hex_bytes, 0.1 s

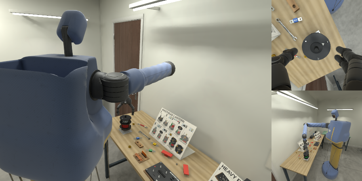R -82 722 1420, -2 100 0, -100 -2 6, 123, tips 0 -73 176, 15 72 178, -15 72 178. Base. Camera 1780, 1 32 95, 100 -3 0

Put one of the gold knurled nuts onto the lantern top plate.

7ED7E37F380D7F27F233180080C8008007F18008007EA800800800800
